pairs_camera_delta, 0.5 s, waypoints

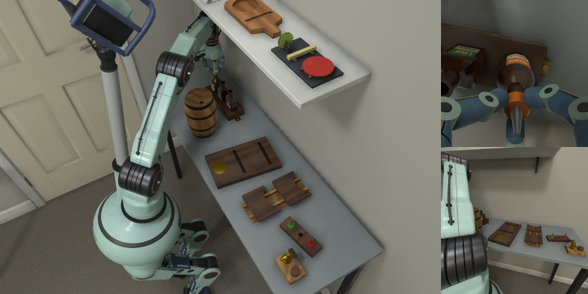R -25 -342 1628, 7 63 77, -15 -76 63, 19, tips 0 -14 146, 15 9 146, -17 11 146. Base. Camera 1176, -7 -63 -77

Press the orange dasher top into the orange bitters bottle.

position x=+1 y=-11 z=-21 grip=+33 thumb thumb_x=+0 thumb_y=-19 thumb_z=+0 index index_x=+15 index_y=+9 index_z=+0 middle middle_x=-14 middle_y=+7 middle_z=+0 | base forward=+0 left=+0 turn_left=+0.0
